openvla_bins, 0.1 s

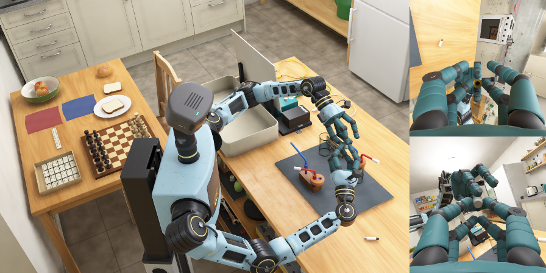R 463 45 1537, 9 -90 42, 98 16 14, 13, tips 19 -15 131, 19 15 132, -19 7 132, -19 -7 132. L 480 12 1534, 47 84 -28, 19 -40 -90, 27, tips 19 22 131, 19 -22 131, -19 -13 134, -19 13 134. Base. Camera 1394, -13 -76 -64

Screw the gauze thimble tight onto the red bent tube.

128 128 128 128 128 128 0 128 132 126 128 122 125 128 122 124 128 134 125 128 128 128 128 128 128 63 128 128 128 128 128 128 128 128 128 128 128 128 128 128 128
